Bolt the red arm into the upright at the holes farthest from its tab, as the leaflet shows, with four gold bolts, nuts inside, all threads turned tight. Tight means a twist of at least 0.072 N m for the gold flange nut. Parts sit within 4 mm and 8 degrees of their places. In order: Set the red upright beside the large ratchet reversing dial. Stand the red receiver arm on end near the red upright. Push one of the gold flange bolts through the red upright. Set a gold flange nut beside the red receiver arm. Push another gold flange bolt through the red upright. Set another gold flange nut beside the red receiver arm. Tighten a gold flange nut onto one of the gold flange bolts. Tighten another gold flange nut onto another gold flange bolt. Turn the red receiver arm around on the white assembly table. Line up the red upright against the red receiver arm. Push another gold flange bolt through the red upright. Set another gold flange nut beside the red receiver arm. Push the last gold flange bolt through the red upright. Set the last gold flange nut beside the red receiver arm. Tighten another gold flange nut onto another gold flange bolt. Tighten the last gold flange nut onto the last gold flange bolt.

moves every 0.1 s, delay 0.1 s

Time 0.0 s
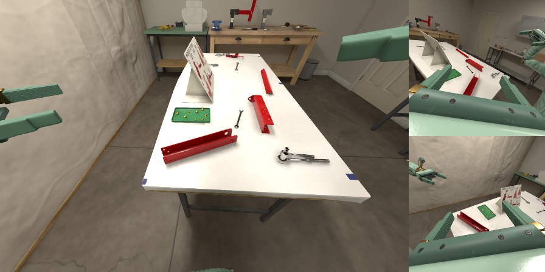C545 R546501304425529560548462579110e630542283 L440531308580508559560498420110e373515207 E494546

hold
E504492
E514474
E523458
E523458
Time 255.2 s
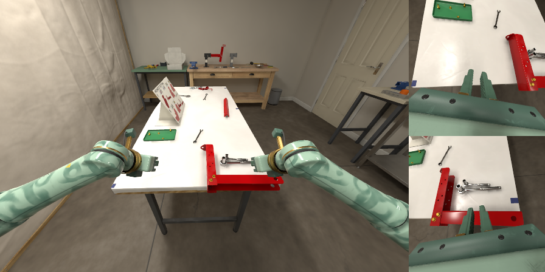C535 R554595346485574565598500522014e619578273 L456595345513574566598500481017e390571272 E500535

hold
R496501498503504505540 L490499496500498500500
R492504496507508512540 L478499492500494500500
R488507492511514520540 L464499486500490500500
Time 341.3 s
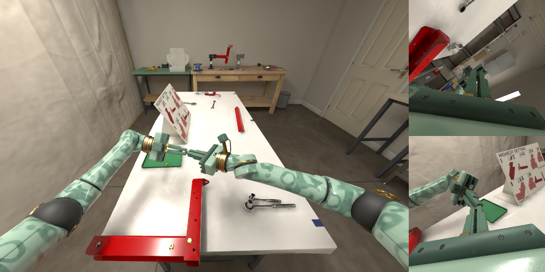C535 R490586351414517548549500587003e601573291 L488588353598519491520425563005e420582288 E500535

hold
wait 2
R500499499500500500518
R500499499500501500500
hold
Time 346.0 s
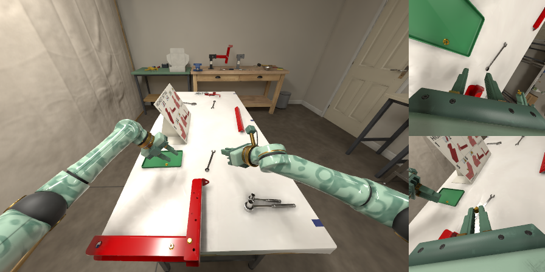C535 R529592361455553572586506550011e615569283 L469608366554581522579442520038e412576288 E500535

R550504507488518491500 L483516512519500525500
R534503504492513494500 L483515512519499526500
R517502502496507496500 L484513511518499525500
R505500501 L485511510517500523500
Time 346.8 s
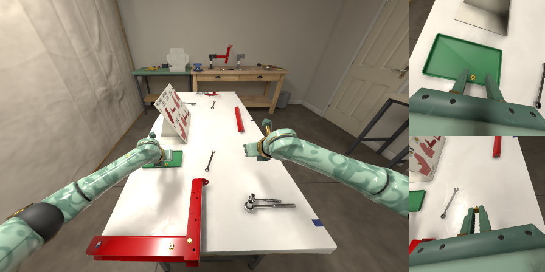C535 R552595364485570569597499522011e618563284 L457619375499578563600498504038e412581285 E500535

hold
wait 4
L500500500500499500481
L500501500
L499503500
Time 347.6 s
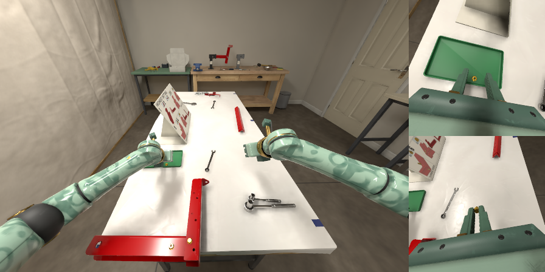C535 R552595364485570569597499522011e618563284 L456619376497577564600500505032e412581285 E500535

L499504501
L499504501
L500504500
L500507499
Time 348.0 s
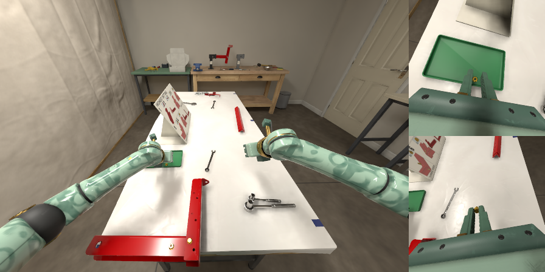C535 R552595364485570569597499522011e618563284 L456621376497577564600500505019e412582284 E500535

L500510499
L500510500
L500507500
L500503499
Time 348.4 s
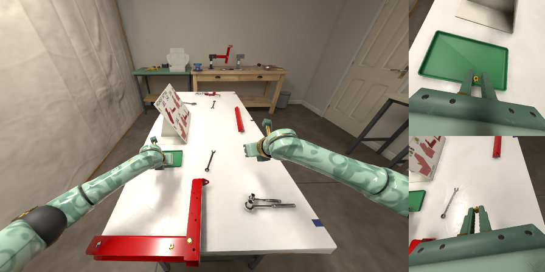C535 R552595364485570569597499522011e618563284 L456625376497577564600500505019e413583284 E500535

hold
hold
hold
L500500500
L500501500
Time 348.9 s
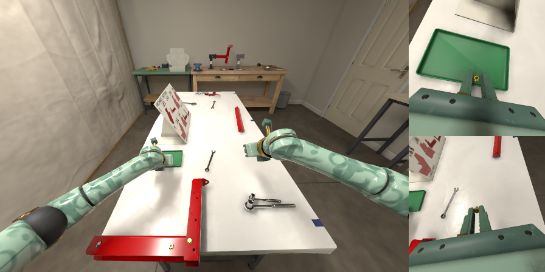C535 R552595364485570569597499522011e618563284 L456626376497577564600500505019e413583284 E500535

L500502500
L500502499
L500502499
L500502500
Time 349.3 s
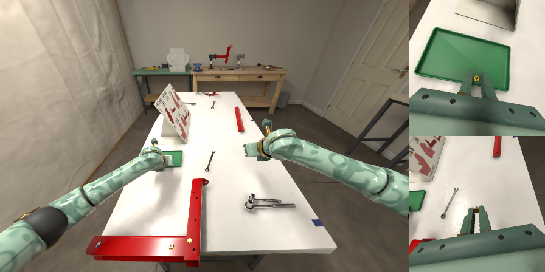C535 R552595364485570569597499522011e618563284 L456627376497577564600500505019e413583284 E500535

L500499499
hold
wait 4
L500499500
L500498501
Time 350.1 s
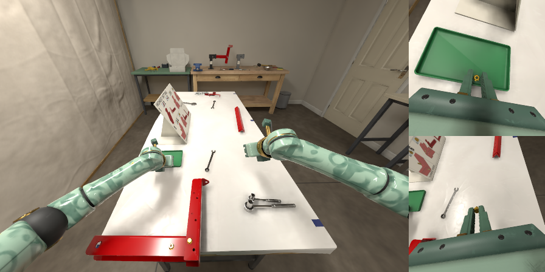C535 R552595364485570569597499522011e618563284 L456627376497577564600500505019e413583284 E500535

hold
L500498500
hold
hold
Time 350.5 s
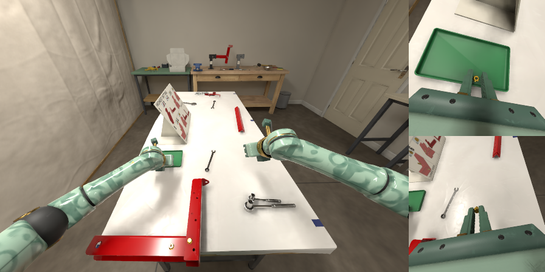C535 R552595364485570569597499522011e618563284 L456627376497577564600500505019e413583284 E500535

hold
L499499499500500500481
hold
hold
hold
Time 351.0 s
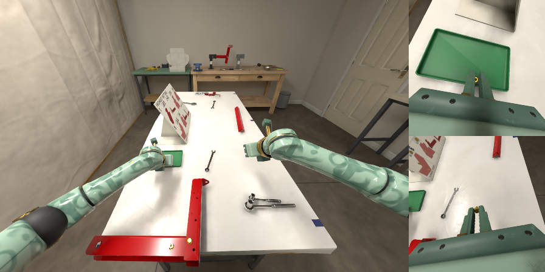C535 R552595364485570569597499522011e618563284 L456626376497577564600500505010e413583284 E500535

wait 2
L500491500
L501480499
L502467494501503500500
L503456487502507500500
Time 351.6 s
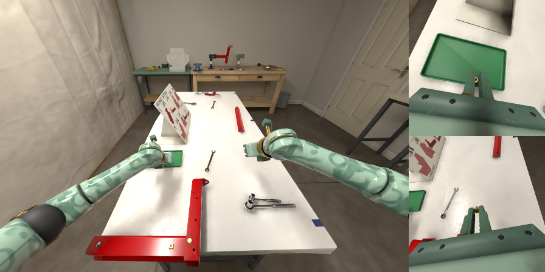C535 R552595364485570569597499522011e618563284 L456621376497576565600500504010e412582284 E500535

L505451479504512500500
L507451475505515500500
L507460478504513500500
L505473484502509500500
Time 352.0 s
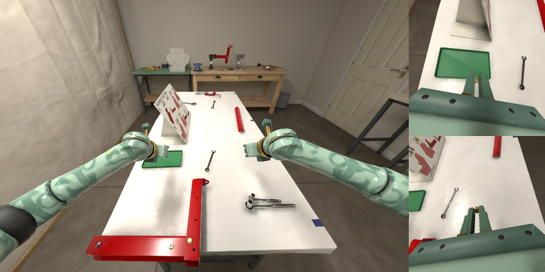C535 R552595365485570569597499522011e618563284 L458600367509572569599500487010e403576282 E500535

L502486492501505500500
hold
hold
hold
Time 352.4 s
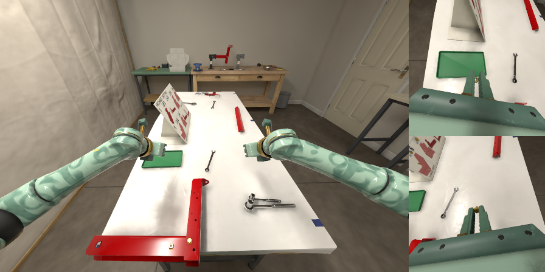C535 R552595364485570569597499522011e618563284 L459595364513571569598501480010e399573280 E500535

B497500500
B488500500
B475500499
B462500498
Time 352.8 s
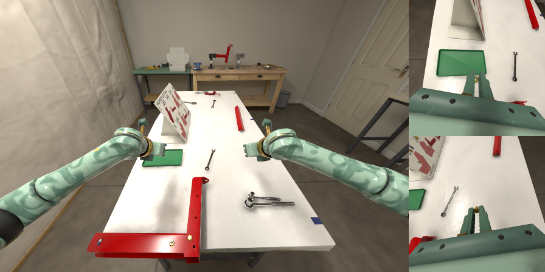C535 R552595364485571569597499522011e618563284 L459595364513571569598501480010e399573280 E500535

B452499498
B445499498
B441499498
B439499498
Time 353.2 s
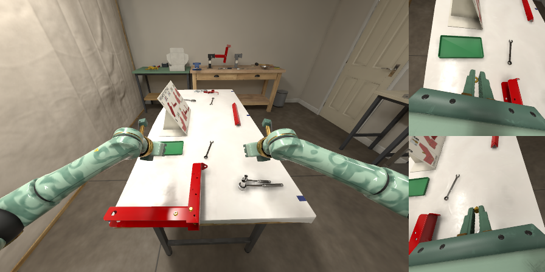C535 R552595364485570569597499522011e618563287 L459595364513571569598501480010e398573283 E500535

L500499498 B442500498
B446500498
B454499499
B465499499
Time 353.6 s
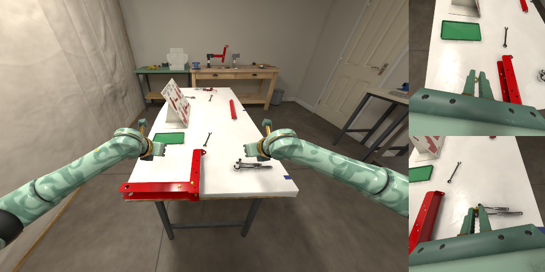C535 R552595365485570570597499522011e618563287 L459595364513571569598501480010e399573283 E500535

B477500499
hold
hold
hold
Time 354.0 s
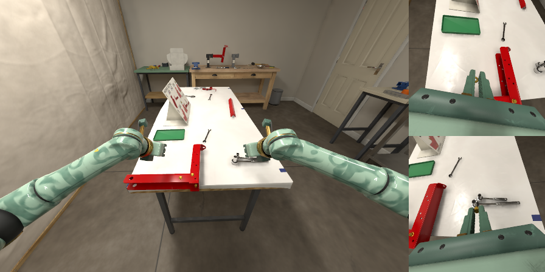C535 R552595365485570570597499522011e618563284 L459595364513571569598501481010e399573280 E500535

hold
hold
hold
hold
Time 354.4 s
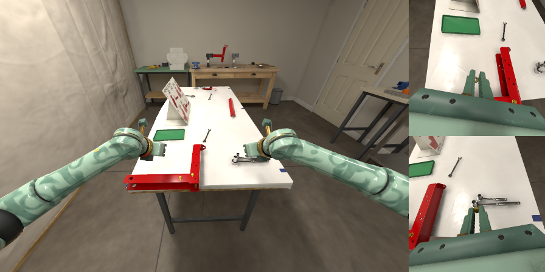C535 R552595365485570569597499522011e618563284 L459595364513571569598501480010e399573280 E500535

hold
hold
R493500497498508503500 L499503491499505500500
R484501494495518506500 L499508481497510500500
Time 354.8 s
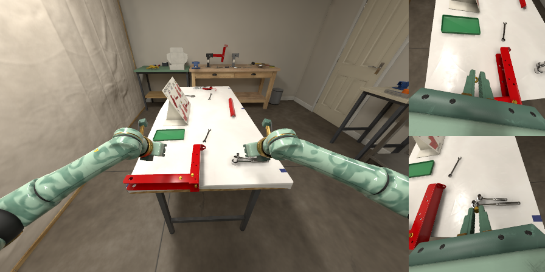C535 R552595364485571569598500521011e618563284 L459595363514571569598501479010e399573280 E500535

R472501490491530510500 L497514469495517499500
R463502486488540513500 L496517461494522499500
R459502484486545514500 L497514466495519499500
R457502482486546515500 L498510476496514499500
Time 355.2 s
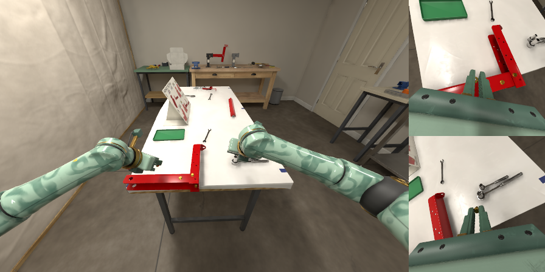C535 R539596359505580560594516470011e603565294 L458602350531575558589498455010e390572271 E500535

R456501482486546515500e441482525 L499505488498508500500
R455501481486546515500e445477519 L500501496
R455501481487547516500e450476513
R454501481487547516500 L500499499
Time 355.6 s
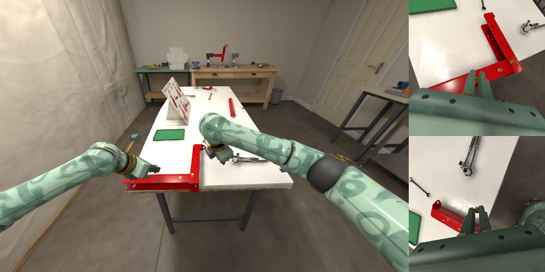C535 R519597351518593531547520414011e577559304 L458603345537577553584496446010e386570267 E500535

R454501482487545516500
R456503483488542516500
R466510487491533512500
R479516491494521508500
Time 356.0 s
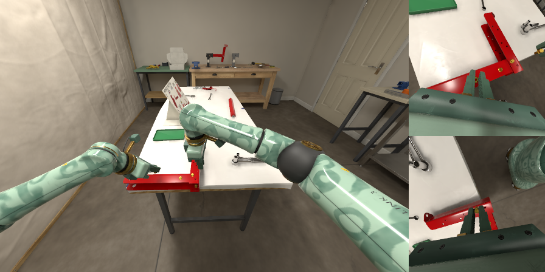C535 R500599344508600502480504402011e559551306 L458603345537577553584496446010e386570267 E500535

R490517495497510505500
R498514499
R500508499
hold
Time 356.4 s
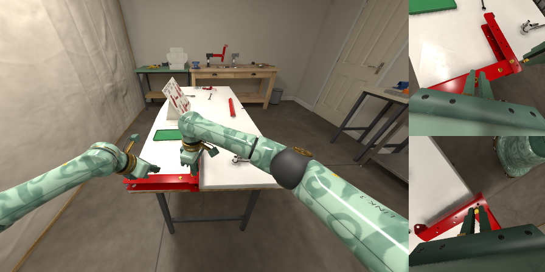C535 R496606342503600497467498406011e555555305 L458603345537577553584496446010e386570267 E500535

hold
R501500500
hold
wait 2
R500502499
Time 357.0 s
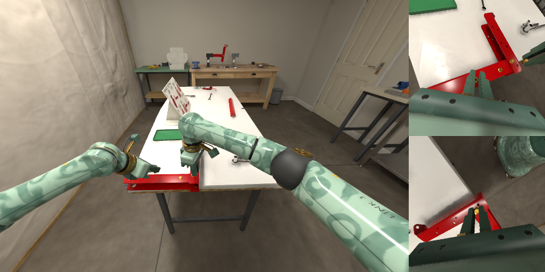C535 R496606342503600497467498405011e556555305 L458603345537577553584496446010e386570267 E500535

R499506499500501500500
R499507499
R499506499
R500503499
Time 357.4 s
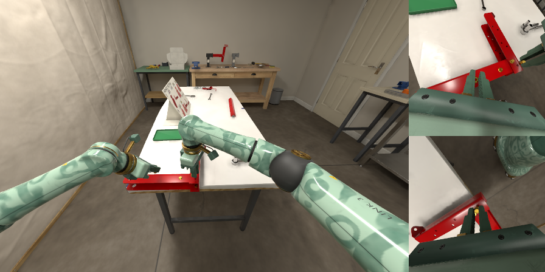C535 R496609342503600497466498406011e555557305 L458603345537577553584496446010e386570267 E500535

hold
hold
R500500499
R501501500
R501502500
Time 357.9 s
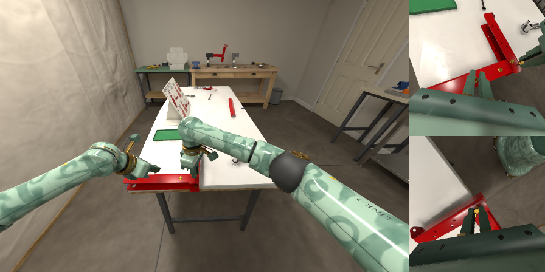C535 R496609342503600497466498406011e555557304 L458603345537577553584496446010e386570267 E500535

R500503499
R500504499
R500504499
R500506499
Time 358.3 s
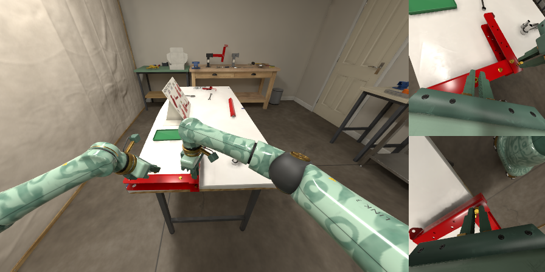C535 R496610342503600497467498406011e555558304 L458603345537577553584496446010e386570267 E500535

R500500500
hold
hold
hold
